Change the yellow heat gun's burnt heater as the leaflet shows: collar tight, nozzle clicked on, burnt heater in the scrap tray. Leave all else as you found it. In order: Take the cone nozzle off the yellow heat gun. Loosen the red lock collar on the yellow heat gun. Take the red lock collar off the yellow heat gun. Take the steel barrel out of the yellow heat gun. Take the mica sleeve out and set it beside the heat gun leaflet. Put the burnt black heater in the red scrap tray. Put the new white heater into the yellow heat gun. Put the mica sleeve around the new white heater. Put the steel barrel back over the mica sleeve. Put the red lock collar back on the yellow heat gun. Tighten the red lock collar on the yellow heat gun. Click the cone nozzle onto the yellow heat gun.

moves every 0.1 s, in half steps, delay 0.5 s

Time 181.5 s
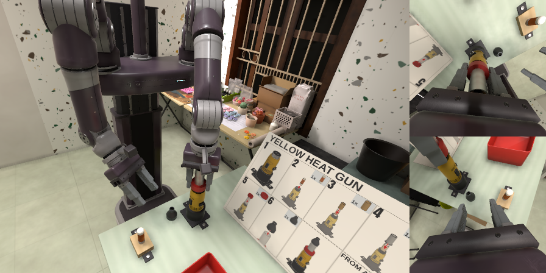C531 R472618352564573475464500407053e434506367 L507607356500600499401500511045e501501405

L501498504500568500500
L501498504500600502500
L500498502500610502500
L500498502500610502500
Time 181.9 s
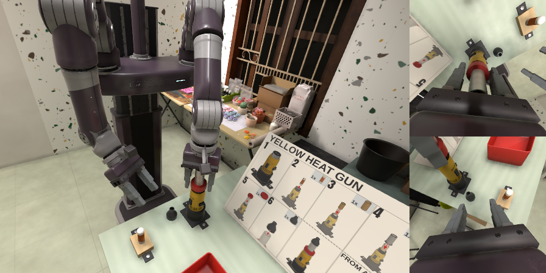C531 R472618352564573475464500407053e434506367 L507607356500600499401500512055e501501405

L500498502500610500500
L501498504500610500500
L501498504500610502500
L500498502500610502500
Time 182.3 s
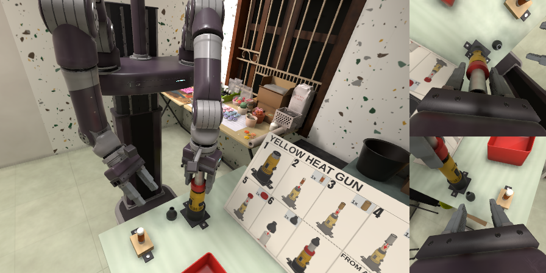C531 R472618352564573475464500407053e434506367 L507607356500600500415500552055e501501405

L500498502500610502500
L500498502500612502500
L500498502498612502500
L501498504498610502500
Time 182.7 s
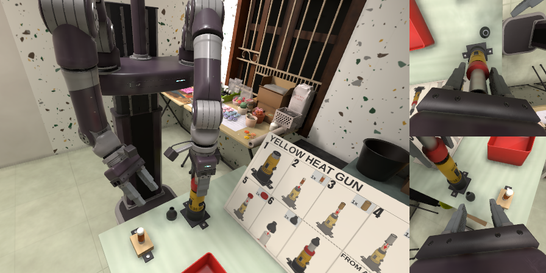C531 R472618352564573475464500407053e434506367 L507607356500600500490500599055e501502405

L501498504500610500500
L500498502500610500500
L500498502500610500500
L501498504500610500500
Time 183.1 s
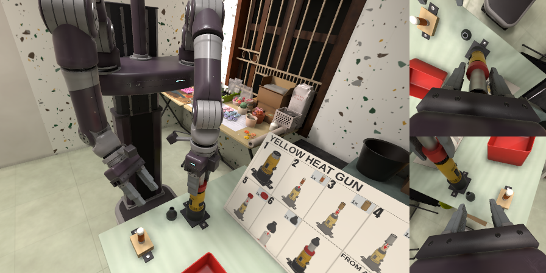C531 R472618352564573475464500407053e434506367 L507607356500600500558500581055e501502405

L501498504500612502500
L500498502500612502500
L500498502500610500500
L499498504500610500500
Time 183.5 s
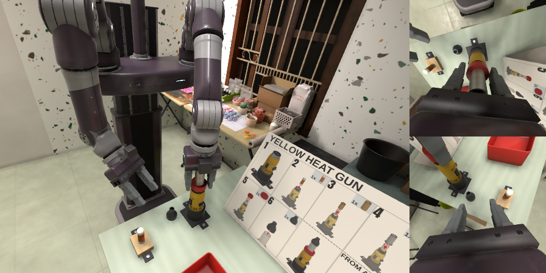C531 R472618352564573475464500407053e434506367 L507607356500600500599500513055e501502405

L499498504500610502500
L501498504500610502500
L503500504498610502500
L500498502498610502500
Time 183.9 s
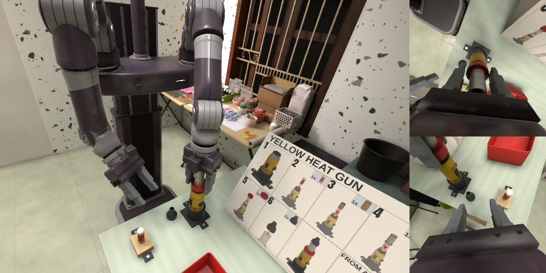C531 R472618352564573475464500407053e434506367 L507607356500600500577500436055e502502405

L500498502498610500500
L500498502500612500500
L501498504500612500500
L501498504500586502500
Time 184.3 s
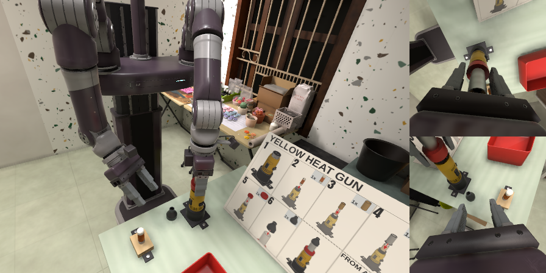C531 R472618352564573475464500407053e434506367 L507607356500600500506500400055e501502405

L501498504500542502500
hold
L500498502498500500500
L500498502498498500460
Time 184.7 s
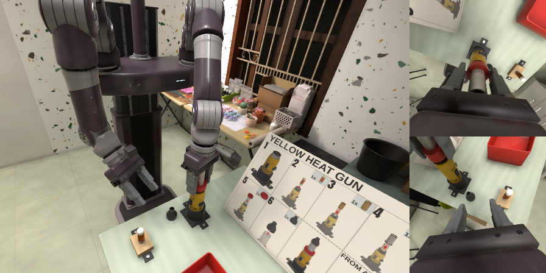C531 R472618352564573475464500407053e434506367 L507607356500600500430500428055e501502405

L500498502500498500460
L500498502500500500460
L500498502500500500490
L500498502500476500490
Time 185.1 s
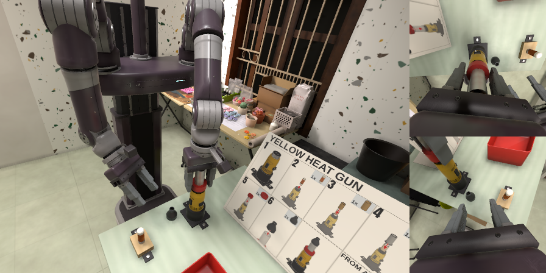C531 R472618352564573475464500407053e434506367 L507607356500600500408500461055e501502406

L500498502500432498490
L500498502500400498500
L500498502500390498500
L500498502500390498500
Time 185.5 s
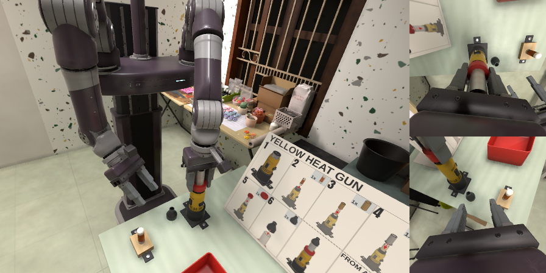C531 R472618352564573475464500407053e434506367 L507607356499600500408499460045e502502406

L501498504502390498500
L501498504502390498500
L501498504502388498500
L501498504502388498500
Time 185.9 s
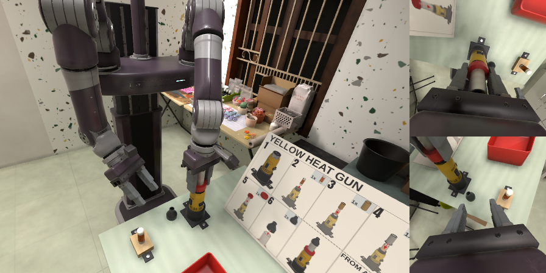C531 R472618352564573475464500407053e434506367 L507607356499600500433499426045e502502406

L501498504502390498500
L501498504502390498500
L501498504502390500500
L501498504502388500500
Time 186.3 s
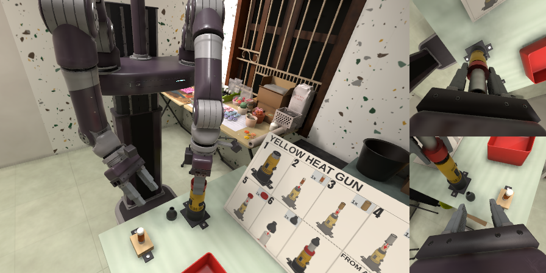C531 R472618352564573475464500407053e434506367 L507607356499600499509499400045e502501406

L501498504502388500500
L501498504502390500500
L501498504502390500500
L501498504502388500500
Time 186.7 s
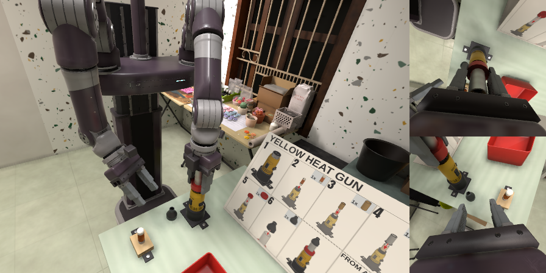C531 R472618352564573475464500407053e434506367 L507607356500600499579499439045e501501406

L501498504502388500500
L499498504502390500500
L499498504502390500500
L499498504502390500500
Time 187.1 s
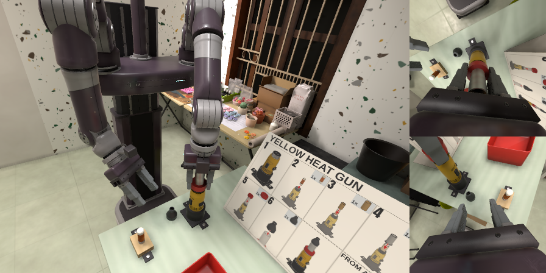C531 R472618352564573475464500407053e434506367 L507607356500600499597500526045e501501406

L499498504502390500500
L499498504502388500500
L499498504502388500500
L499498504502390500500
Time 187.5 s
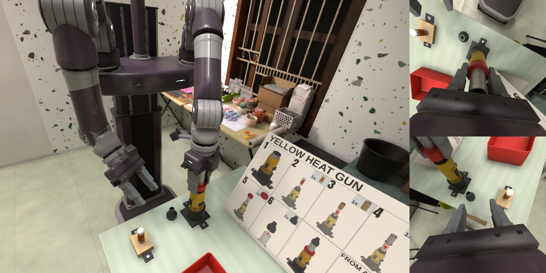C531 R472618352564573475464500407053e434506367 L507607356500600499555501583045e501501406

L500498502502390498500
L500498502502390498500
L500498502502388500500
L500498502500414500500
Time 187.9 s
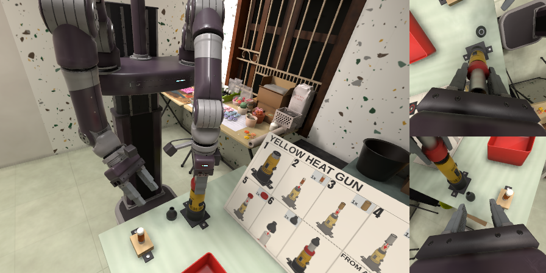C531 R472618352564573475464500407053e434506367 L507607356500600499476501597045e501501406

L500498502502458500500
hold
hold
L500498502500500500510
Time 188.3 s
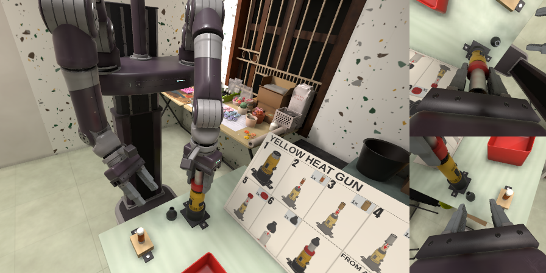C531 R472618352564573475464500407053e434506367 L507607356500600499413500549045e501502406

hold
hold
hold
L501498504500508500500
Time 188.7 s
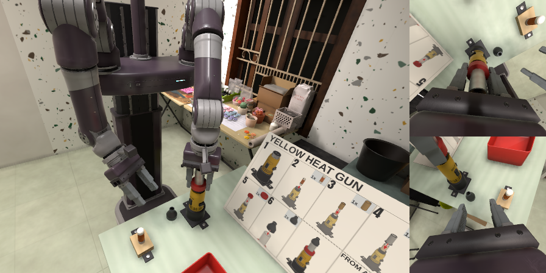C531 R472618352564573475464500407053e434506367 L507607356500600500401500511045e501502406

L501498504500546500500
L501498504500588500500
L500498502500606502500
L500498502500610502500
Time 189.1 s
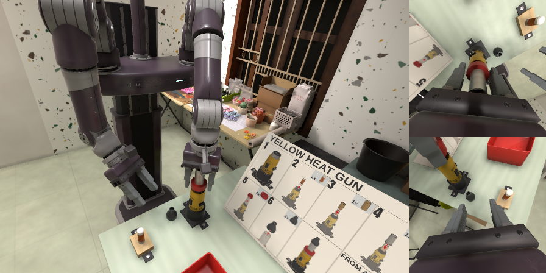C531 R472618352564573475464500407053e434506367 L507607356500600500401500511055e501502406

L501498504500612502500
L499498504500612502500
L500498502500610502500
L500498502498610500500
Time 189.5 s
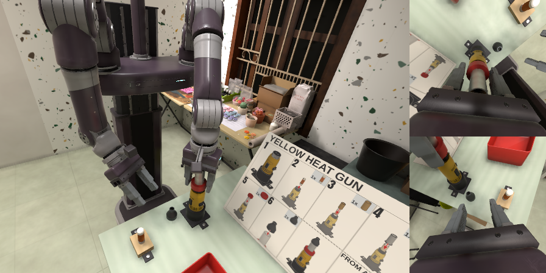C531 R472618352564573475464500407053e434506367 L507607356500600500410500543055e501502406

L501498504498610500500
L501498504500610502500
L500498502500610502500
L500498502500610502500
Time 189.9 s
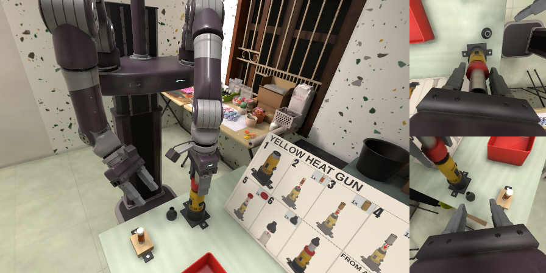C531 R472618352564573475464500407053e434506367 L507607356500600500470500595055e501502406

L500498502500610500500
L501498504500612500500
L501498504500612500500
L500498502500610502500
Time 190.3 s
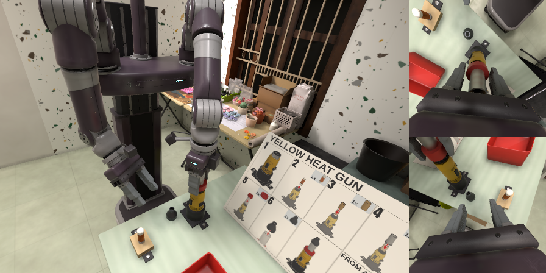C531 R472618352564573475464500407053e434506367 L507607356500600500549500587055e501502406

L500498502500610502500
L501498504500610502500
L501498504498610500500
L500498502498610500500
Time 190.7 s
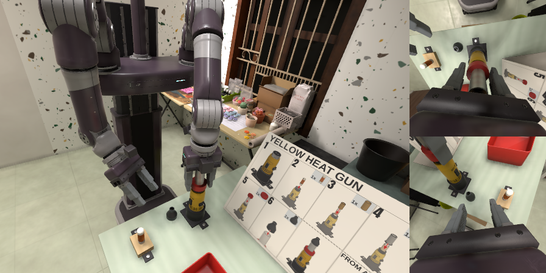C531 R472618352564573475464500407053e434506367 L507607356500600500599500513055e501502406

L500498502500612500500
L500498502500612500500
L501498504500610502500
L501498504500610502500
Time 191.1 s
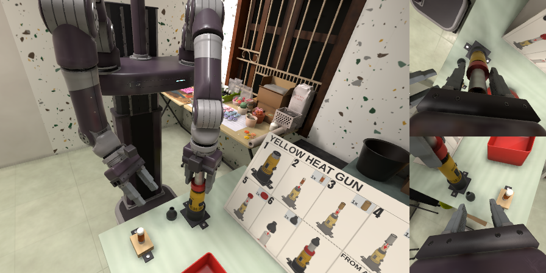C531 R472618352564573475464500407053e434506367 L507607356499600500577501436055e501502406

L501498504500610500500
L500498502498610500500
L500498502498610502500
L501498504500604502500
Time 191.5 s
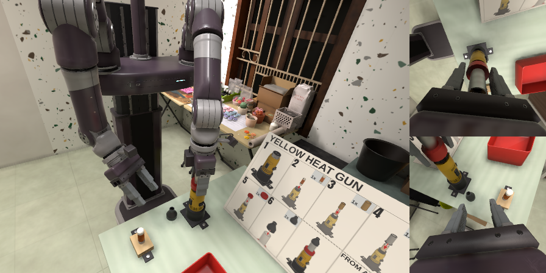C531 R472618352564573475464500407053e434506367 L507607356500600500515500401055e501502406

L501500504500566500500
hold
hold
L500498502500500500460
